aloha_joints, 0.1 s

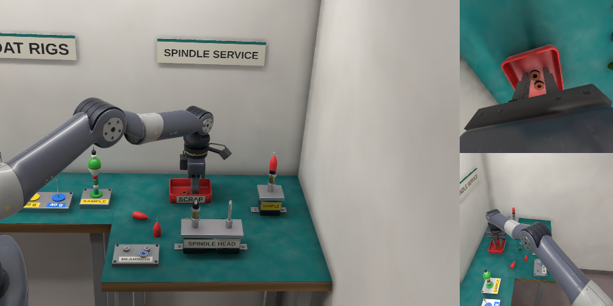R joints -27 80 22 0 79 43, 658 311 17, -1 0 -100, -27 -96 1, 29. Torso joints 490. Base. Camera 186 -1042 921, 34 81 -48, 93 -36 6
[-0.477, 1.390, 0.386, 0.002, 1.378, 0.750, 0.27, 0.490, 0.000, 0.000, 0.000]

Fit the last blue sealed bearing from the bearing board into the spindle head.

[-0.478, 1.388, 0.385, 0.003, 1.381, 0.750, 0.27, 0.490, 0.000, 0.000, 0.000]
